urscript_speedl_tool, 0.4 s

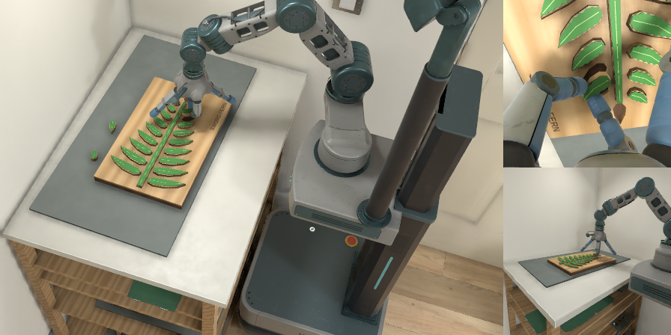R -64 1417 1230, -1 100 3, -28 -3 96, 8, tips 0 -13 158, 118 0 144, 0 14 158, -118 0 143. Base. Camera 1491, 6 81 59, 100 -8 0

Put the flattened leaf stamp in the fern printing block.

speedl(in_tool([0.000, 0.000, 0.037, 0.01, 0.02, 0.01]), a=5)
rq_move(255)
set_thumb([0.000, 0.000, 0.000])
set_index([0.000, 0.000, 0.000])
set_middle([0.000, 0.000, 0.000])
set_ring([0.000, 0.000, 0.000])
set_base([0.000, 0.000, 0.000])
